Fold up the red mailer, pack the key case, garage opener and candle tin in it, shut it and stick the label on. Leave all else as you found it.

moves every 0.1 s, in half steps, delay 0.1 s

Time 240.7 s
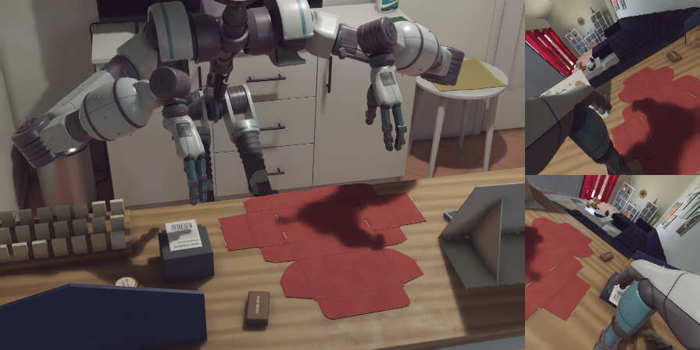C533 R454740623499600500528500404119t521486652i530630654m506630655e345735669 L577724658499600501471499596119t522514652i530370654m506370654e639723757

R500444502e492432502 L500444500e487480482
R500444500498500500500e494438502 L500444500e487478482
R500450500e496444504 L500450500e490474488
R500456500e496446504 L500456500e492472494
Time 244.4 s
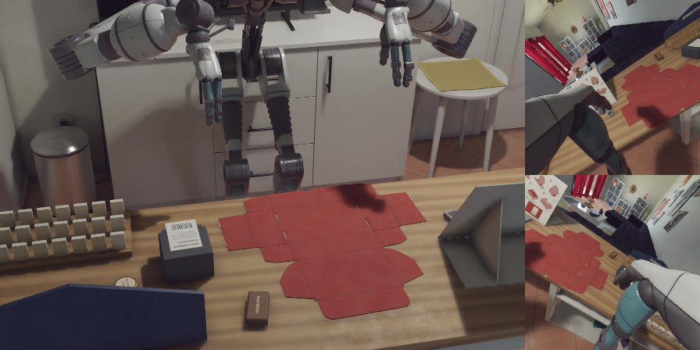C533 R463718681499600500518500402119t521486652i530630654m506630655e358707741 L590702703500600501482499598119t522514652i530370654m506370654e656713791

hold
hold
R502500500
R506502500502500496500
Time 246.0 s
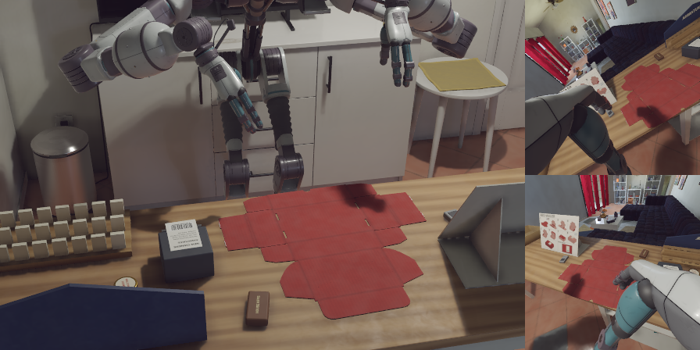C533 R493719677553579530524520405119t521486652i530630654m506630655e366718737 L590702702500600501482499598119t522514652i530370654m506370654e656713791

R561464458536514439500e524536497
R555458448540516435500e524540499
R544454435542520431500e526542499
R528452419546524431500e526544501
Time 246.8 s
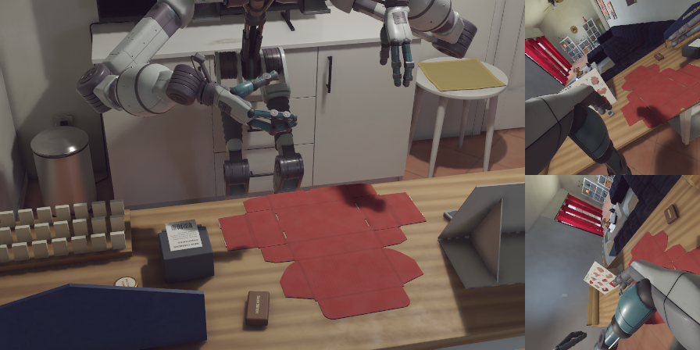C533 R508697645595479524532551420119t521486652i530630654m506630655e379735736 L590702702500600501482499598119t522514652i530370654m506370654e656713791

R423512344562544422500e534548507
R405534343568546422500e536546507
R397554347572544420500e536540503
R398560361572542418500e538528495
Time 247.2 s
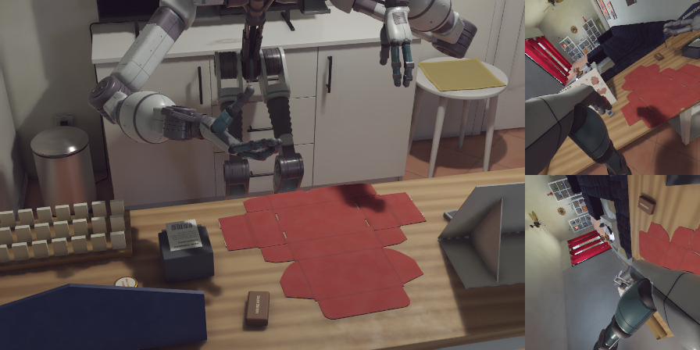C533 R494697615574435483540563433119t521486652i530630654m506630655e385743737 L590702702500600501482499598119t522514652i530370654m506370654e656713791

R412564381570536418500e538516489
R433548402568528416500e535502479
R462532421566518416500e535490469
R490514438560510416500e535480463
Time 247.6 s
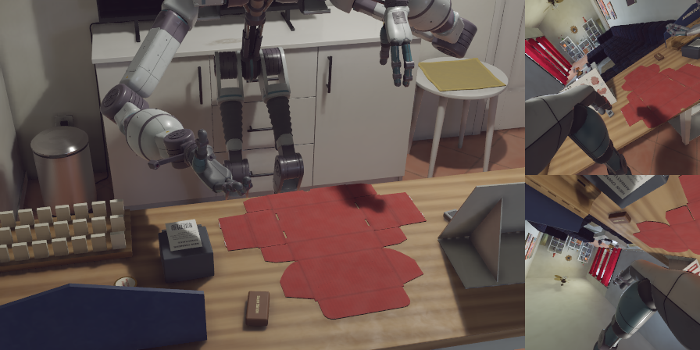C533 R473708587520427434564561452119t521486652i530630654m506630655e394747735 L590702702500600501482499598119t522514652i530370654m506370654e656712791

R515498450556504416500e537470457
R535486463554500418500e535464455
R551482474552498420500e533460455
R560482482552496424500e533458457
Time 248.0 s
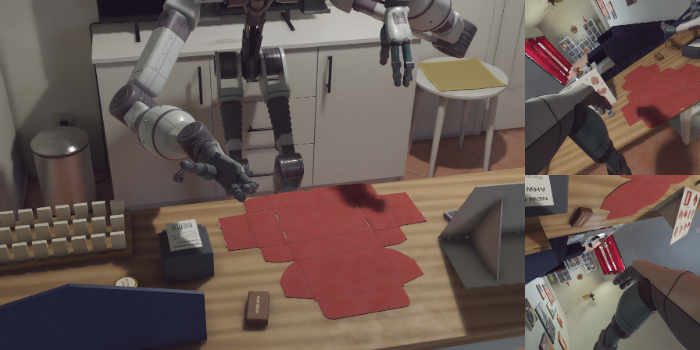C533 R472710574481460410591529469119t521486652i530630654m506630655e402743727 L590702702500600501482499598119t522514652i530370654m506370654e656712791

R564488490552494428500e531458459
R564494496552496432500e529460463
R560506500552498438500e529462467
R552514502552500444500e527466473
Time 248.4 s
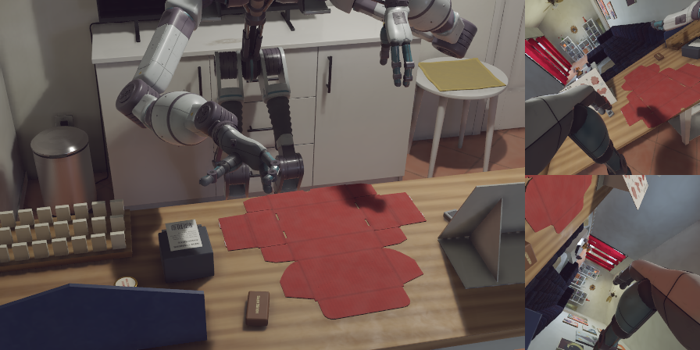C533 R485710572475509404596488474119t521486652i530630654m506630655e410735718 L590702702500600501482499598119t522514652i530370654m506370654e656713791

R544526507555502448500e525472477
R536538511555504452500e521480481
R526544513555506456500e520484485
R520552513553508460500e520488489
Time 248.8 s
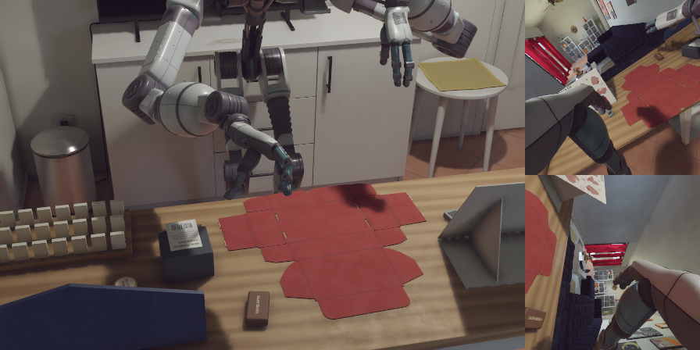C533 R495718574485553417585464462119t521486652i530630654m506630655e415730713 L590702702500600501482499598119t522514652i530370654m506370654e656713791

R516552516551508464500e520492491
R511554520549508469500e518496493
R509552522547508473500e516500496
R507548522543508477500e514500496
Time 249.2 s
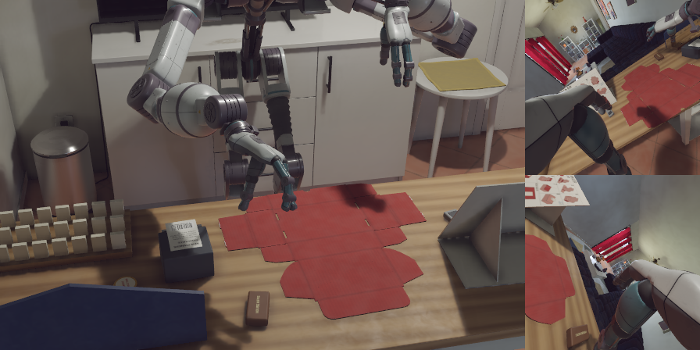C533 R500731579501585447570462440119t521486652i530630654m506630655e420728711 L590702702500600501482499598119t522514652i530370654m506370654e656712791

R505544522537506481500e512502498
R505534520532506483500e510500498
R505528518526504485500
R504522514522504489500
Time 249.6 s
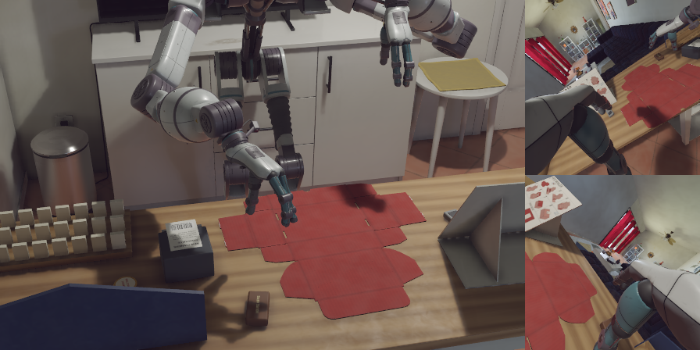C533 R501741585512595470562470428119t521486652i530630654m506630655e422729711 L590702702500600501482499598119t522514652i530370654m506370654e656713791

R502516510516502494500
R504508506510500496500
R500504504
hold
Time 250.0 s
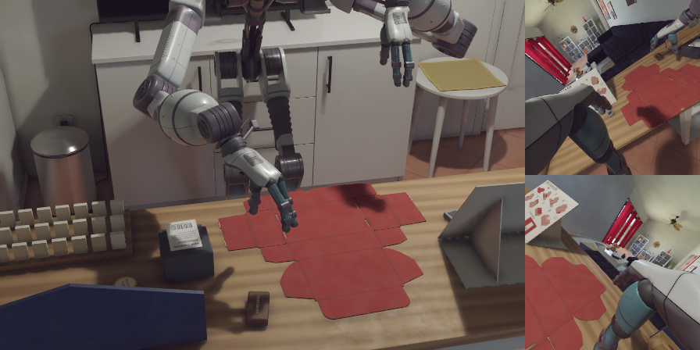C533 R502744587516597480560474424119t521486652i530630654m506630655e424729711 L590702702500600501482499598119t522514652i530370654m506370654e656713791

hold
hold
R500506500t500502501i500498501m500498500 L501514480498502500500t500498501i500502501m500502500e506492508
R500510500t500505501i500494501m500494500 L501528458496506500500t500495501i500506501m500506500e508488510
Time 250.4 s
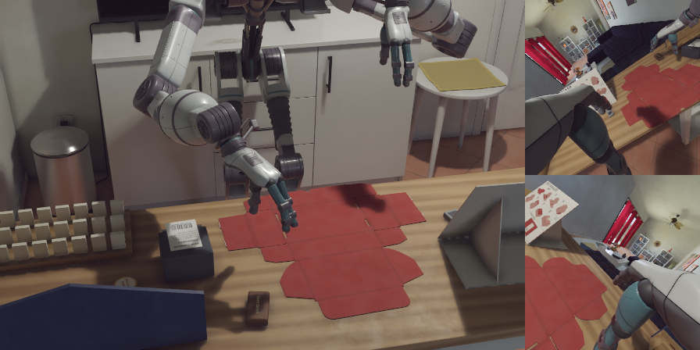C533 R502744587516597480560474424119t522487652i530629654m506630654e423729711 L590703701500600500482500598119t522513652i530371654m506370654e656712791

R498512500t500508501i500492501m500491500 L502546430494508500500t500492501i500508501m500509500e498504498
R498512500t500510501i500491500m500490500 L503560408492510500500t500490501i500509500m500510500
R498516498t500510500i500491500m500490500 L503570396490512500500t500490500i500509500m500510500
R498518498t500511500i500490500m500489500 L505572392490514500500t499489500i500510500m500511500e467556475
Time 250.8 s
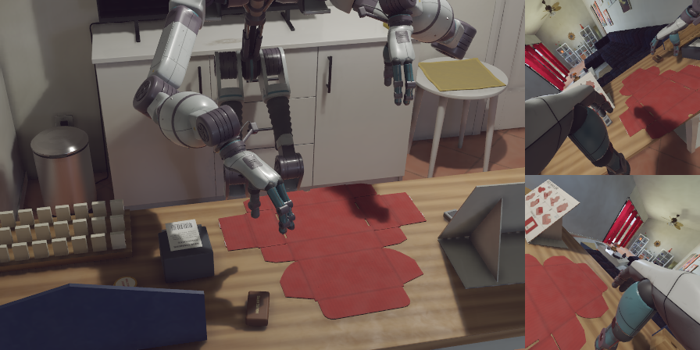C533 R501747587516597480560474424098t522499654i530617655m506618654e423730712 L590715683500600496489504599098t522501653i530383655m506382654e654716789

R496520502t500510500i500490500m500489500 L505574390488514500500t499490500i500510500m500511500
R496522502t500503500i500498500m500499500 L505574390488514500500t500497500i500501500m500501500
R496524502500502500500t500515500i500491500m500496500 L503574390488514500500t501485500i500508500m500504500
R496526502t500501500i500498500 L503574390488512500500t500499500i500502500
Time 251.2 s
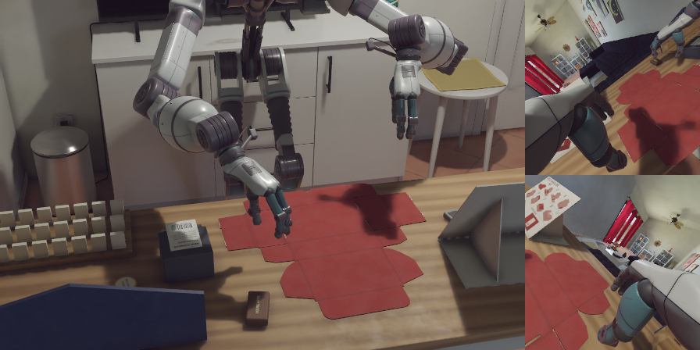C533 R501750587516597480560474424082t522507653i530609655m506610654e423732713 L591728663499600491499509600082t521493653i530390655m506390654e648724784

R494528502t499500500m500499500 L505574390488512498500t500499500i500503500m500504500
R494528500t500497500i500501500m500498500 L505574390486514498500m500502500
R496526500 L503574390486514500500
R498522502 L505574390488512500500e453520455
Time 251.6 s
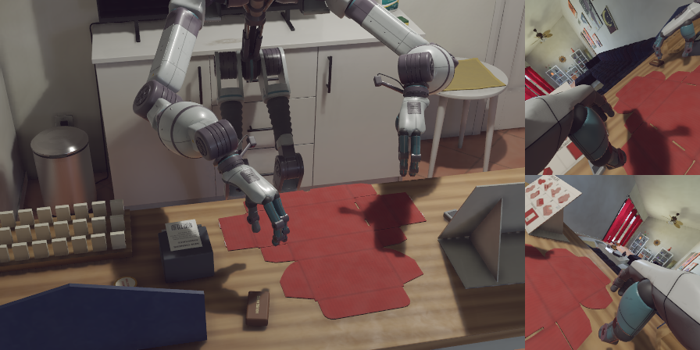C533 R500756588516597480559474424076t521510654i530606655m506607654e422734714 L592743640497599484509516598075t521489654i530394655m506394654e639731775

R498518502 L505572392488512500500e451512449
R498516500 L503570398488512498500
R498514500 L501560414490510498500
R498512500 L502544436492508500500
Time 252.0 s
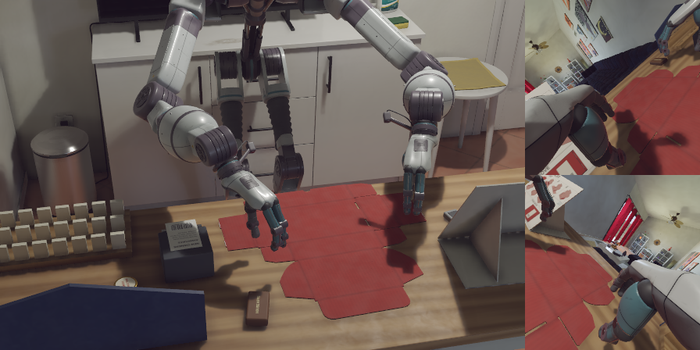C533 R499761588516597480559474424075t522511654i530606655m506606654e422736715 L593759615495597478518523596075t522490654i530394655m506394654e626734761

L501522464494504500500
hold
R500498502
hold
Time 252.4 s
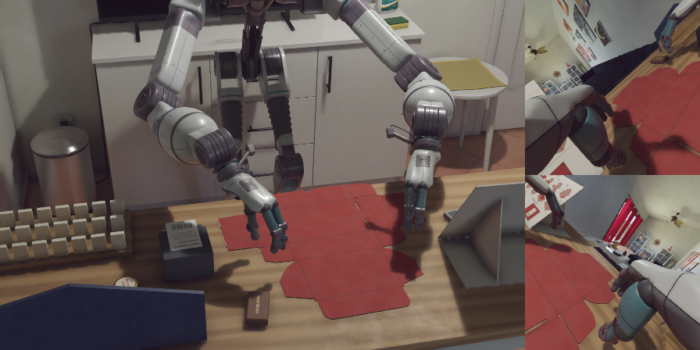C533 R499761588516597480559474424075t522511654i530606655m506606654e422737715 L593762611495597475520525595075t522490654i530394655m506394654e623734759

R500506500 L500504500
R500526498 L500526498
R500546496 L502548496
R500552496 L502554496
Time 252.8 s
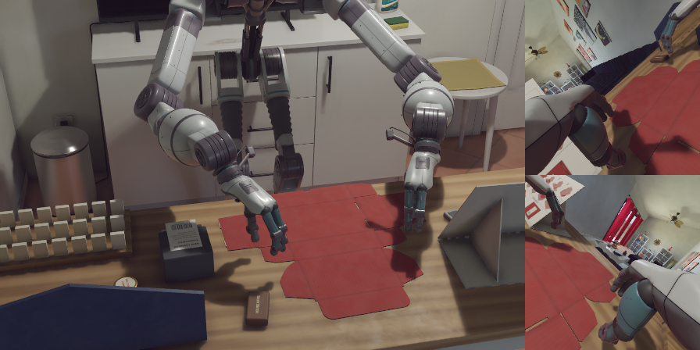C533 R499765588516597480559474424075t522511654i530606655m506606654e422737716 L593765611495597475520525595075t522490654i530394655m506394654e622734759

R500544498 L500544498
R500536500 L498534500
R498528500 L500528502
R500520500 L502520500
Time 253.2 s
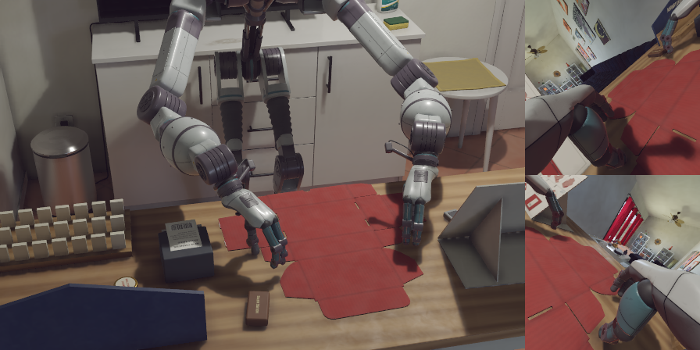C533 R499773588516597480559474424074t522512653i530606655m506606654e424740717 L593773611495597475520526595074t521489653i530394655m506394654e620738760

Rt500499500 L502520498
Rt500497500
Lt500503500
R502518500t500497500 L500518498
